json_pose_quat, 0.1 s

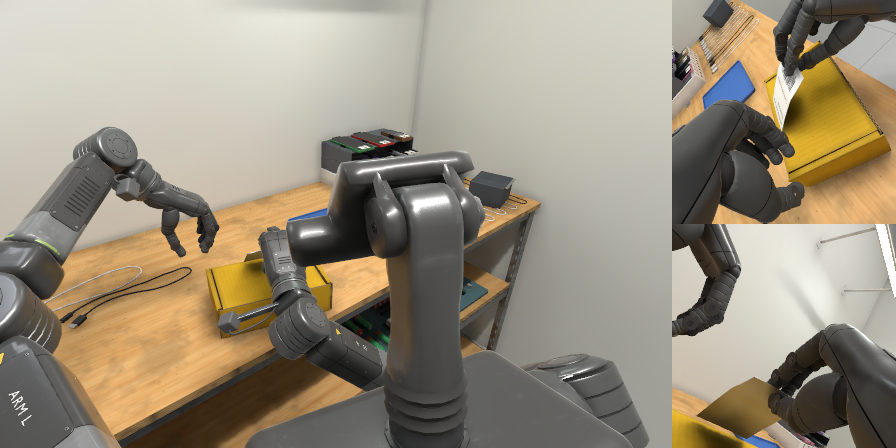R 580 6 971, 90 -12 -42, 42 -5 91, 0, tips 16 40 124, 25 49 125, 7 51 125, -10 43 56, -22 42 51. L 626 141 974, 0 0 -100, -9 100 0, 26, tips 15 -26 124, 21 -67 126, 4 -67 125, -12 -68 122, -27 -70 109. Base. Camera -82 164 1384, 80 -36 -47, -40 -92 3
{"right": {"position": [0.580, 0.006, 0.971], "rotation": [0.405, 0.634, 0.557, 0.352], "gripper": 0.000, "thumb": [0.016, 0.040, 0.124], "index": [0.025, 0.049, 0.125], "middle": [0.007, 0.051, 0.125], "ring": [-0.010, 0.043, 0.056], "little": [-0.022, 0.042, 0.051]}, "left": {"position": [0.626, 0.141, 0.974], "rotation": [0.001, 0.044, -0.999, 0.001], "gripper": 0.026, "thumb": [0.015, -0.026, 0.124], "index": [0.021, -0.067, 0.126], "middle": [0.004, -0.067, 0.125], "ring": [-0.012, -0.068, 0.122], "little": [-0.027, -0.070, 0.109]}, "base": [0.000, 0.000, 0.000]}

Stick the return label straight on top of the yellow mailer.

{"right": {"position": [0.576, 0.007, 0.953], "rotation": [0.397, 0.639, 0.562, 0.345], "thumb": [0.019, 0.054, 0.119], "index": [0.021, 0.042, 0.122], "middle": [0.006, 0.044, 0.121], "ring": [-0.011, 0.042, 0.056]}, "left": {"position": [0.627, 0.124, 0.972], "index": [0.021, -0.067, 0.125]}}
